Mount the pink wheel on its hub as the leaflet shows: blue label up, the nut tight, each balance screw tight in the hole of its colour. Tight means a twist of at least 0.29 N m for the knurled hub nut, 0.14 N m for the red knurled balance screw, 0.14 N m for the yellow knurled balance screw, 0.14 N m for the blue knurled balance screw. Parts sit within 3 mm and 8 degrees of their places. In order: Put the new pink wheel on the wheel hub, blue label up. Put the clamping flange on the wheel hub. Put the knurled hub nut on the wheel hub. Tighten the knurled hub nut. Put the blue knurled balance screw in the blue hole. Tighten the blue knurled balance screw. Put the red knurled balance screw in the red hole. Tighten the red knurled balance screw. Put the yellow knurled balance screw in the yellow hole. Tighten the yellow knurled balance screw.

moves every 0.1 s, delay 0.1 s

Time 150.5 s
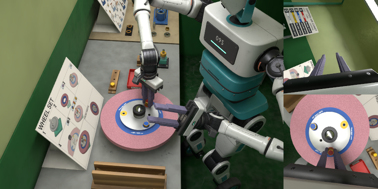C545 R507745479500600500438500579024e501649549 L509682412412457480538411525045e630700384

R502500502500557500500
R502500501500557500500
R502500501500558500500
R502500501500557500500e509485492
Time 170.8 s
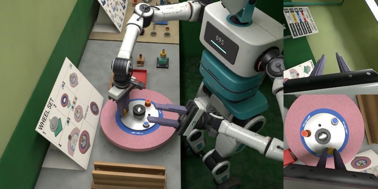C545 R481745466500600501435500424024e501665537 L509682412412457480538411525045e630700384

R500501501500558501500
R501501501500557501500
R501501501500557501500
R501501502500558500500
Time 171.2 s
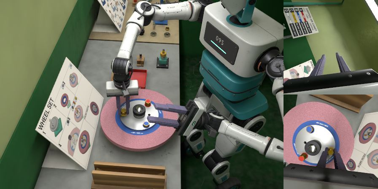C545 R480745466500600500400500501024e501663536 L509682412412457480538411525045e630701384

R501501502500558500500
R502501502500558501500
R502501501500558500500
R502501501500557500500
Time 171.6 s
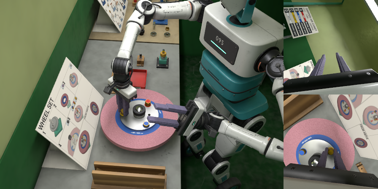C545 R480745466499600500437500577024e502661536 L509682412412457480538411525045e630701384

R502501501500557500500
R502501501500558500500
R503501501500558500500e503491497
R503501500499558500500
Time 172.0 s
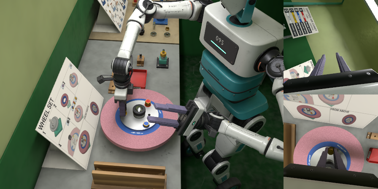C545 R480745466499600500518500598024e503659535 L509682412412457480538411525045e630701384

R502501500499557500500
R502501500499556500500
R502501500499552500500
R502501499499541500510
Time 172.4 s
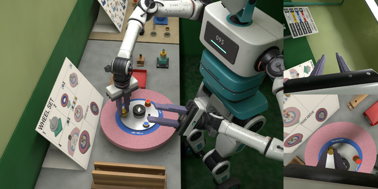C545 R480745466500600501586500551024e504655534 L509682412412457480538411525045e630700384

R502501499500510500500
R502500499500479500500
R500500500500459500500
R499500500500449500500e498504504
